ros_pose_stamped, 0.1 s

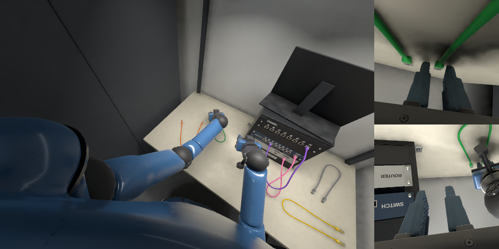R 515 -143 148, 78 6 -62, -7 100 0, 27. L 745 42 21, 74 26 -62, -33 94 0, 22. Base. Camera 100 23 742, 56 19 -81, 32 -95 0
right_pose: {position: {x: 0.5151, y: -0.1430, z: 0.1480}, orientation: {x: -0.033, y: 0.899, z: 0.016, w: 0.436}}
right_gripper: {position: 0.0268}
left_pose: {position: {x: 0.7447, y: 0.0417, z: 0.0214}, orientation: {x: -0.152, y: 0.886, z: 0.073, w: 0.431}}
left_gripper: {position: 0.0217}
base: {forward: 0.0000, left: 0.0000, turn_left: 0.000}

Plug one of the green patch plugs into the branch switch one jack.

right_pose: {position: {x: 0.5151, y: -0.1429, z: 0.1483}, orientation: {x: -0.033, y: 0.899, z: 0.016, w: 0.436}}
left_pose: {position: {x: 0.7445, y: 0.0419, z: 0.0198}, orientation: {x: -0.151, y: 0.887, z: 0.072, w: 0.431}}
